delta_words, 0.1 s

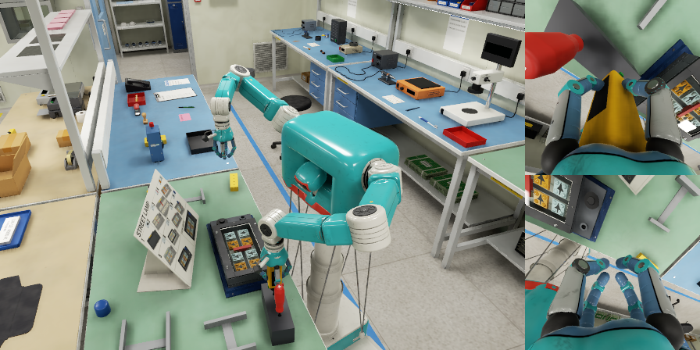R -175 762 1389, 0 100 0, 4 0 100, 17, tips 0 -15 123, 16 0 123, 0 15 123, -15 0 123. L 16 918 864, 1 100 0, -98 1 -17, 35, tips 0 26 122, 24 0 122, 0 -23 122, -24 0 122. Base. Camera 1071, -1 53 85, 100 3 0

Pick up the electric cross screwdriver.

R right 0 open 1i500500499m500500500r500500500 L up 35 close 15t500471482i459500469m500539470r541500470 B500500500
